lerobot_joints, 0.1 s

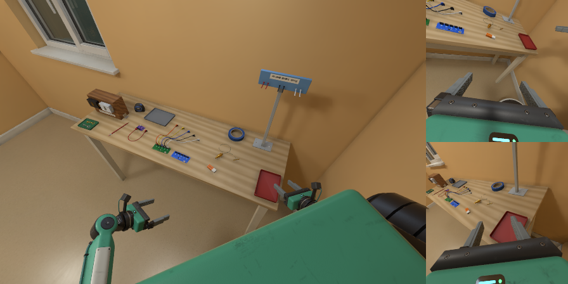R joints -29 -7 40 114 68 -44 121, 357 -454 188, 90 -2 -44, -6 -99 -9, 63. L joints -5 7 -7 97 59 -70 121, 471 87 143, 24 -79 -57, -88 -43 22, 110. Torso joints 915. Camera 124 -29 904, 61 -24 -75, -36 -93 0
{"right_j1.pos": -29.2, "right_j2.pos": -7.3, "right_j3.pos": 40.3, "right_j4.pos": 114.0, "right_j5.pos": 67.8, "right_j6.pos": -43.6, "right_j7.pos": 121.2, "right_grip.pos": 57, "left_j1.pos": -5.3, "left_j2.pos": 7.2, "left_j3.pos": -6.9, "left_j4.pos": 96.7, "left_j5.pos": 59.3, "left_j6.pos": -70.1, "left_j7.pos": 120.6, "left_grip.pos": 100, "t1.pos": 915.3}

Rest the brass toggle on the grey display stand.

{"right_j1.pos": -22.0, "right_j2.pos": -7.8, "right_j3.pos": 37.6, "right_j4.pos": 111.8, "right_j5.pos": 53.2, "right_j6.pos": -45.3, "right_j7.pos": 129.9, "right_grip.pos": 57, "left_j1.pos": -5.3, "left_j2.pos": 7.2, "left_j3.pos": -6.9, "left_j4.pos": 96.6, "left_j5.pos": 59.4, "left_j6.pos": -70.1, "left_j7.pos": 120.6, "left_grip.pos": 100, "t1.pos": 915.3}
